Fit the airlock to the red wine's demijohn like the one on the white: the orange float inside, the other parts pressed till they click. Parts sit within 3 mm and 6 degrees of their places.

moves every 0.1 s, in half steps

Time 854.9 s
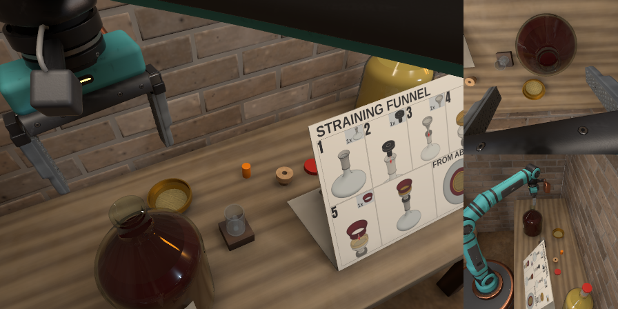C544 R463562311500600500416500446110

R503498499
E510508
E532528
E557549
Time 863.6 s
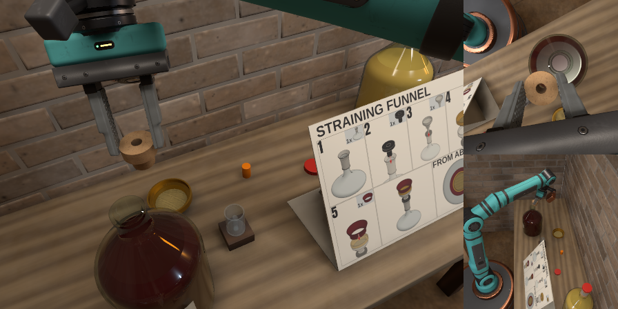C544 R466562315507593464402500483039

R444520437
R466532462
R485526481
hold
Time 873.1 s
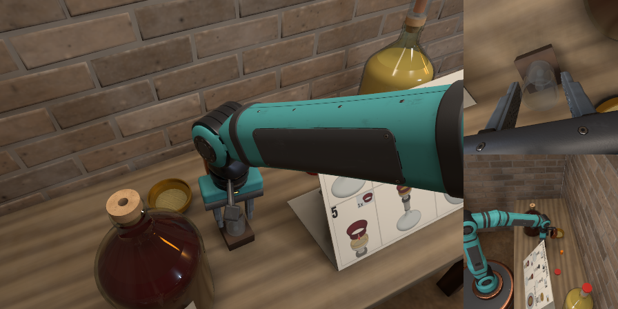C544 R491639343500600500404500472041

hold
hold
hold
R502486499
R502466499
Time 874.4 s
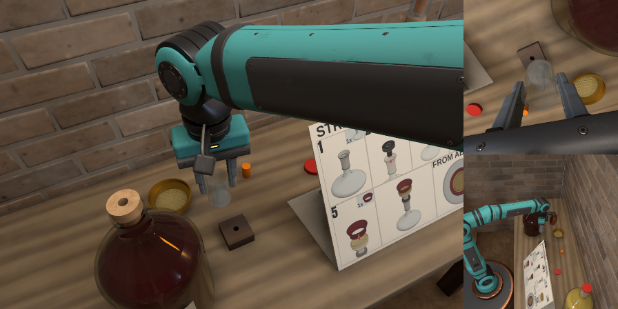C544 R485603337500600501403500477040

R464362460498508500500
R466360461500510500500
R466360460500510500500
R466360458500510500500
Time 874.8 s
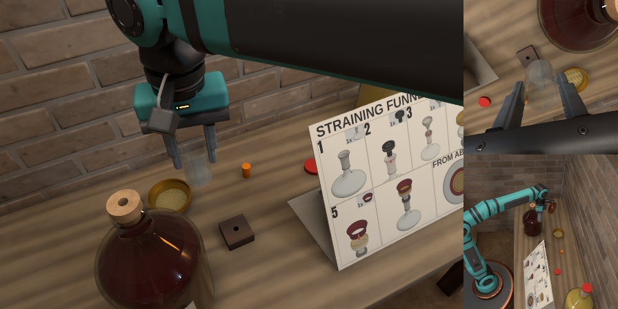C544 R479581331500600501402500482040

R461364456500508500500
R460368452498508500500
R450378443498508500500
R439392432498508500500
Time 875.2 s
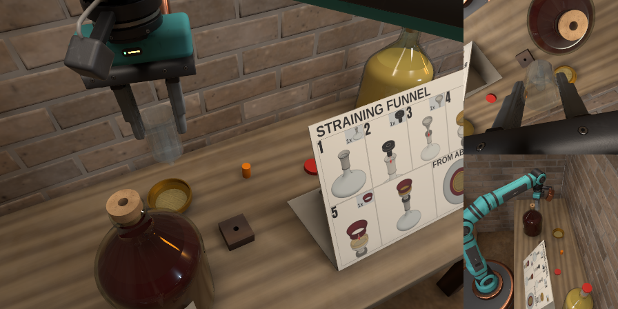C544 R472560323500600500401500487040

R433420426500508500500
R433458425
R443494437500504502500
R460520456
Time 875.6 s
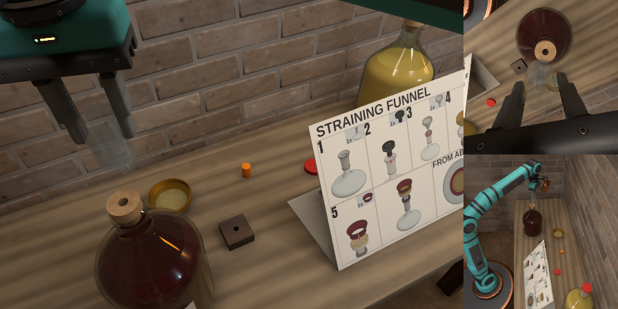C544 R461553312501600501400501490040

R481526474
hold
hold
R502500498
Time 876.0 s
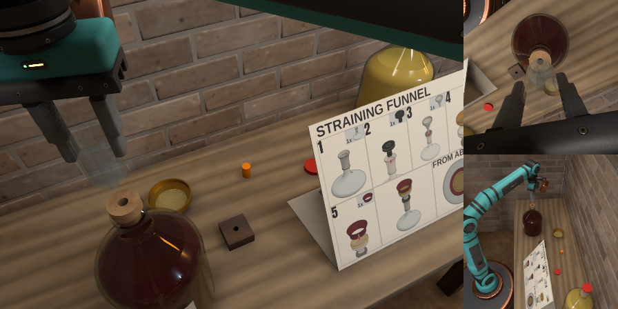C544 R460556310500600500400500490040

hold
hold
R504512500
R504524500
R504530500
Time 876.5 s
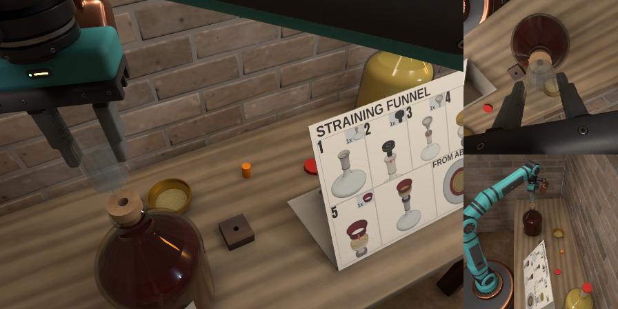C544 R460559310500600500400500490040

R504530498
R504526498500500500500
R504526498
R502526500
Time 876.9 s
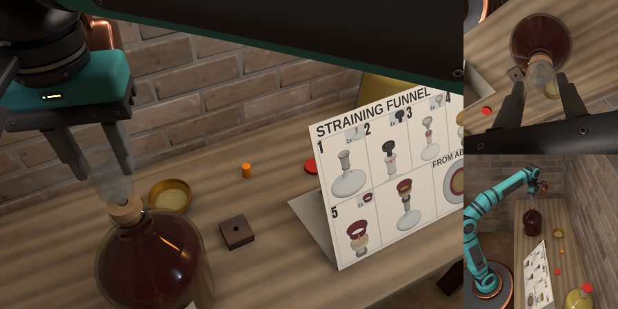C544 R460564310500600500400500490040

R502526500
R502526500
R502524498
R502524498
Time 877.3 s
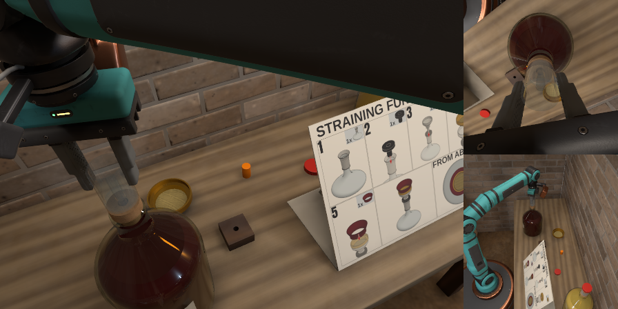C544 R460569310500600500400500490040

R504526498
R504528500
R502534500
R502534500
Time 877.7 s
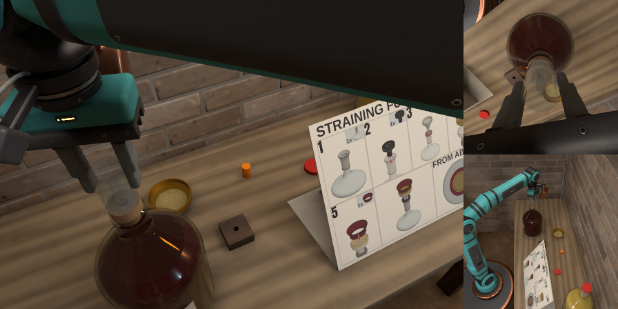C544 R460569310499600500400499491041

hold
hold
hold
hold
R502510500
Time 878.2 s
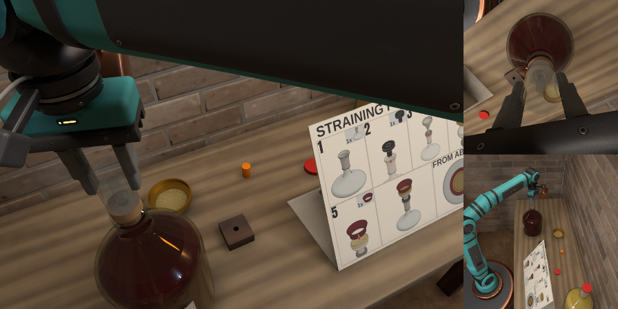C544 R460570310499600500400499491040

R502496500
R502492498
hold
hold
